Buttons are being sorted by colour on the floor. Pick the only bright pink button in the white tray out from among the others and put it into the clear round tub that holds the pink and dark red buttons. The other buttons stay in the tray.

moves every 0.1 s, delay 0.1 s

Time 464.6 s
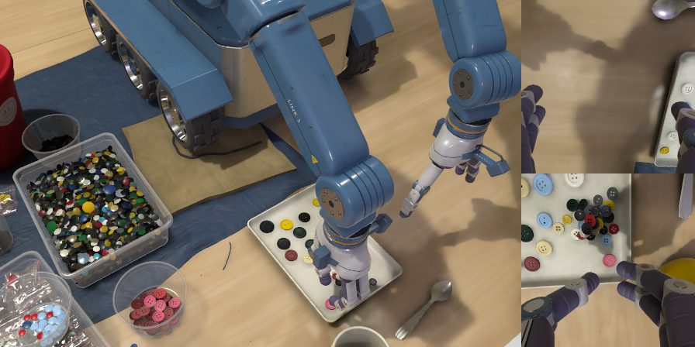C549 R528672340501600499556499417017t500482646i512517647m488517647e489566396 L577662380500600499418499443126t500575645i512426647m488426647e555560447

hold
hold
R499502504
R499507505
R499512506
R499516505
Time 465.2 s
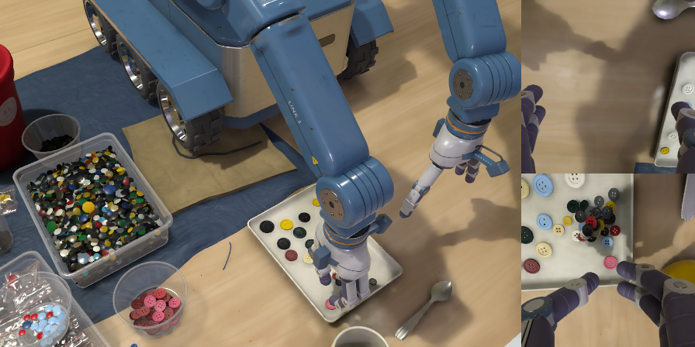C549 R529674340501600500556499417017t500482646i512517647m488517647e489568396 L577663380500600499418499443126t500575645i512426647m488426647e555560447

R499515504
R499512503500499501500
R499509502
R498508503500500500500
R498506503
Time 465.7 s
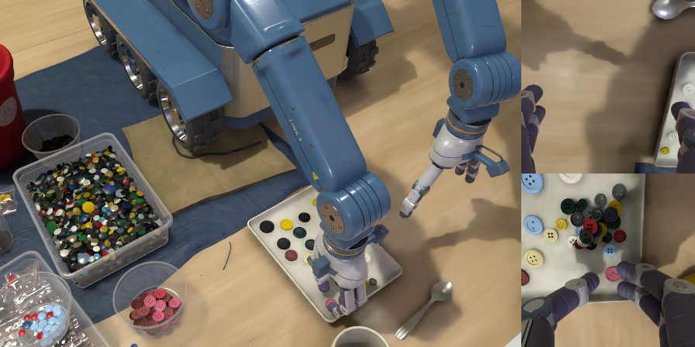C549 R529681341500600500556500417017t500482646i512517647m488517647e489576397 L577663380500600499418499443126t500575645i512426647m488426647e555560447

R498504503
R497504504
R497504504m500503501
hold
Rm500504502
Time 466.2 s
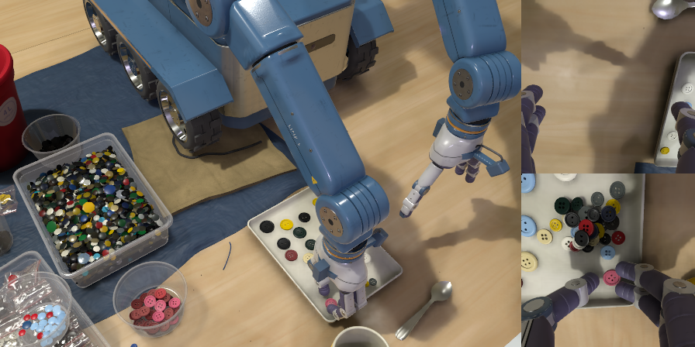C549 R529683341500600499556499417015t500482646i512515646m488514645e489578397 L577662380500600499418499443126t500575645i512426647m488426647e555560447

Ri500503501m500505503
Ri500504501m500506503
hold
Rt500506500i500497501m500500503
Rm500499502
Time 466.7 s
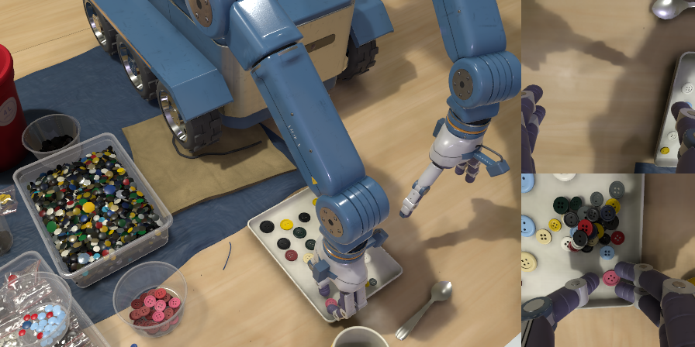C549 R529683341500600499556499417015t500482646i512515646m488514645e489579397 L577663380500600499418499443126t500575645i512426647m488426647e555560447

Ri500496501m500499502
Rt500506500i500494500m500498501
Rt500505500i500494500
Rt500506499i500494499m500498501
Rt500505500i500495500m500499502
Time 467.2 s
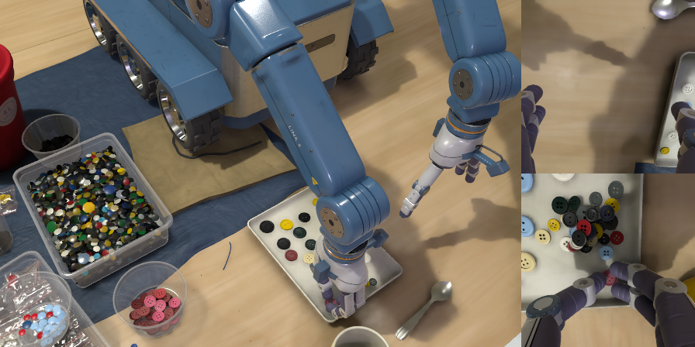C549 R529683340500600499556499417002t500490646i512509647m488509645e489579397 L577663380500600499418499443126t500575645i512426647m488426647e555560447

Ri500499500m500499502
Rm500499502
Rt500499500m500498502
hold
Rt500503499i500498499m500501501
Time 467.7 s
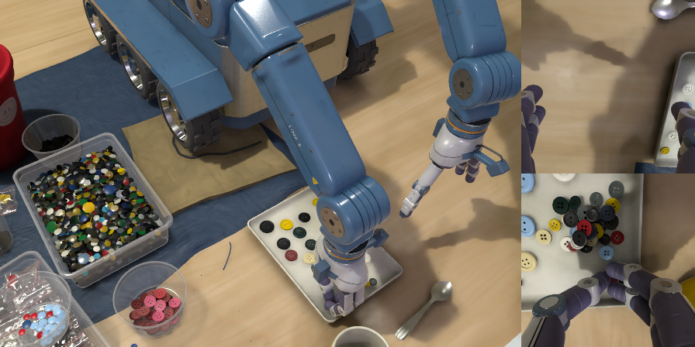C549 R529683340500600499556499417000t500493646i512506647m488506646e489579397 L577662380500600499418499443126t500575645i512426647m488426647e555560447

Rt500507497i500495498m500500499
Rt500511496i500493497m500498499
R496503505t500510495i500493497m500497499
R497500505t500509496
R497497504
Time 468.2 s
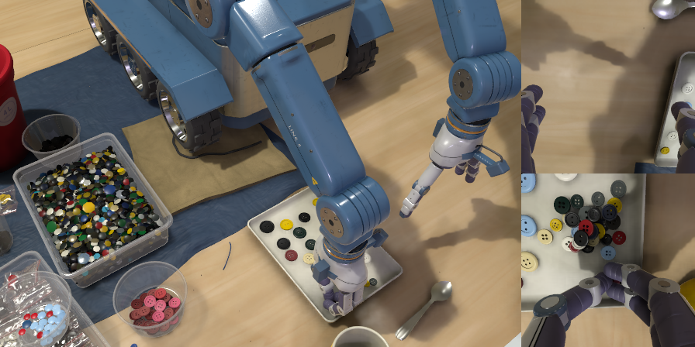C549 R529683341500600500556500417000t500496645i512503646m488505644e489579397 L577663380500600499418499443126t500575645i512426647m488426647e555560447

R497494503
R498492503
R499489503
R499486502
R498484502
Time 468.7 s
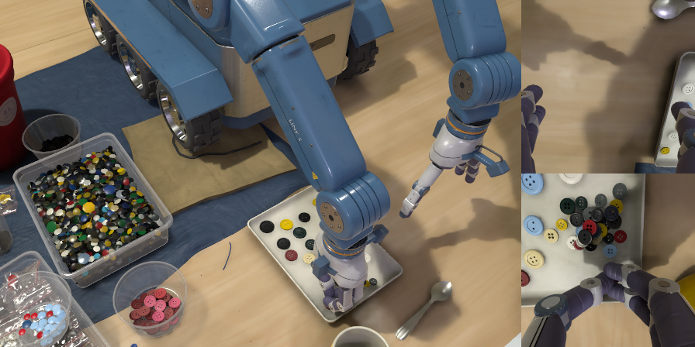C549 R529680341500600500556500417000t500497645i512504646m488505645e489575396 L577663380500600499418499443126t500575645i512426647m488426647e555560447

R498482502
R499481502
R499482502t500506497i500495498
R499489502t500501499i500499499m500501500
hold
